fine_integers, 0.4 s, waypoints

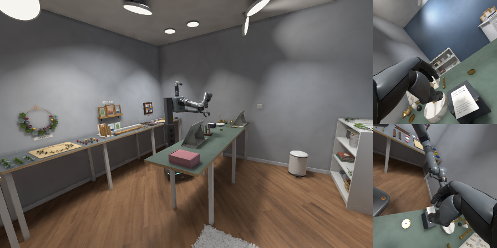R 485 -171 387, 1 0 -100, 9 100 1, 25, tips 16 26 124, 25 67 124, 6 68 125, -14 68 121. L 618 24 206, 37 -44 -82, -52 63 -57, 36, tips 17 -21 124, 26 -73 125, 6 -74 125, -15 -73 121. Base. Camera -791 -2378 649, 37 91 -20, 92 -39 -4
48471,-17109,38718,1348,31243,71,2527,1623,2565,12387,2536,6713,12435,560,6772,12468,-1442,6752,12094,61809,2384,20644,-9485,26478,-8318,3599,1690,-2064,12379,2586,-7271,12518,560,-7355,12500,-1495,-7342,12101,0,0,0

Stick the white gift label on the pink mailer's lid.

48466,-17067,38730,1346,31223,66,2543,1630,2555,12389,2539,6719,12433,560,6778,12465,-1414,6739,12090,60732,1696,14463,-9136,26670,-8376,3607,1693,-2037,12383,2579,-7268,12520,560,-7353,12504,-1521,-7331,12101,4,0,0
